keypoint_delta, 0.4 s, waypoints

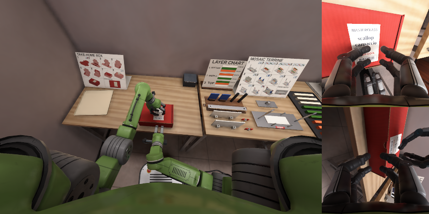R -9 708 261, 7 59 80, 5 -81 59, 20, tips 19 -18 146, 18 18 147, -18 18 147, -18 -18 147. L -5 666 382, 37 93 -1, 93 -37 -4, 22, tips 19 19 147, 18 -19 146, -18 -19 146, -18 19 147. Base. Head 0 57. Camera 784, 0 84 54, 100 0 0

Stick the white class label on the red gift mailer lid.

R574462518502504497502497502t500500500i500500500m500500500r500500500 L502521481495502495503499497t500500501i500500500m500500500r500500500 B500500500
